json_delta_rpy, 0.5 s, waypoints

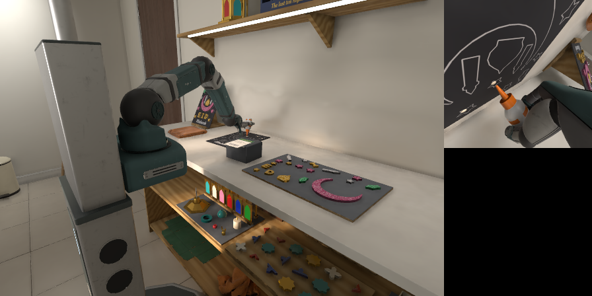R 814 306 68, 98 -20 -9, 16 93 -32, 8, tips 15 32 124, 21 55 125, 4 55 124. Base. Camera -183 -641 379, 60 73 -32, 77 -64 -2

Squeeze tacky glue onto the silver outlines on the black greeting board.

{"arm": {"position": {"x": 0.3, "y": 0.2, "z": 9.7}, "rotation": {"roll": 0.0, "pitch": 0.0, "yaw": -0.1}, "grip": 0.00, "thumb": {"thumb_x": 2.6, "thumb_y": 13.2, "thumb_z": -3.2}, "index": {"index_x": -1.4, "index_y": -10.1, "index_z": -3.2}, "middle": {"middle_x": 0.2, "middle_y": -2.6, "middle_z": -1.0}}}
